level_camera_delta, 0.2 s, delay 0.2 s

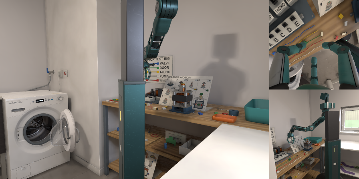R 96 52 1544, 5 100 -4, -23 -2 -97, 54, tips 0 -35 152, 30 17 152, -31 18 153. Base. Camera 296, 0 10 99, 100 0 0

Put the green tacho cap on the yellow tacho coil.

R421484542516479504501t500500500i500500501m500500500 B500500500
